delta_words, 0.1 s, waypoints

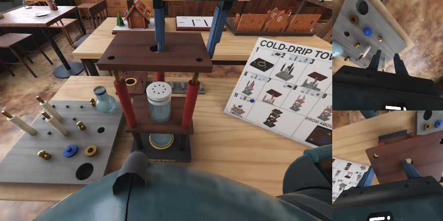R 35 111 237, -1 100 -1, -100 -1 2, 74. L -410 250 150, -1 100 1, -86 0 -50, 36. Base. Head -11 49. Camera 1176, 0 76 65, 100 0 0

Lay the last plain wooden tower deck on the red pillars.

R down 10 tipaway 0 close 8 L right 1 up 1 tipaway 0 B500500500 E501499
